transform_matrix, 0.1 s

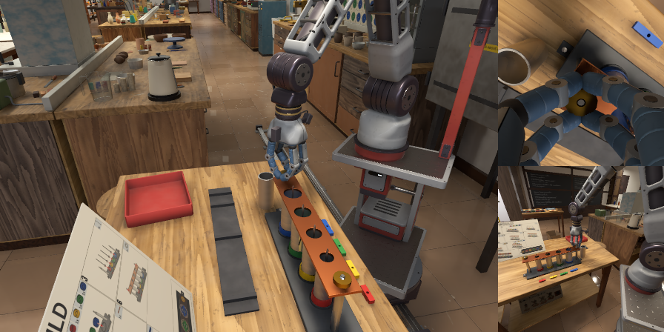R 698 -124 152, 0 0 -100, 15 99 0, 0, tips 19 -5 145, 18 8 146, -18 6 146, -18 -7 146. Base. Camera 1343 219 572, -71 -51 -48, -57 82 -2
matrix: -0.989 0.148 -0.003 0.698 0.148 0.989 0.000 -0.124 0.003 0.000 -1.000 0.152; gripper: 0.000; thumb: 0.019 -0.005 0.145; index: 0.018 0.008 0.146; middle: -0.018 0.006 0.146; ring: -0.018 -0.007 0.146
base: 0.000 0.000 0.000

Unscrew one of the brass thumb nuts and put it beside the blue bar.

matrix: -0.943 -0.334 -0.002 0.698 -0.334 0.943 -0.001 -0.124 0.003 0.000 -1.000 0.153; thumb: 0.019 0.001 0.142; index: 0.018 -0.004 0.141; middle: -0.018 -0.004 0.141; ring: -0.018 0.005 0.141
